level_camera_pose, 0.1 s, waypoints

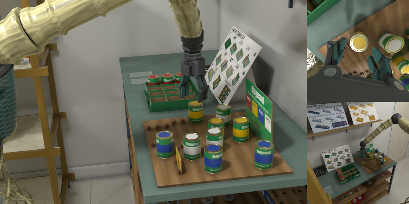R 123 600 1543, 0 100 0, 78 0 -63, 71. Base. Camera 1574, -2 37 93, 100 5 0
R531650636500600500578500437071 B500500500

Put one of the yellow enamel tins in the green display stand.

R531658636501600500577499436071
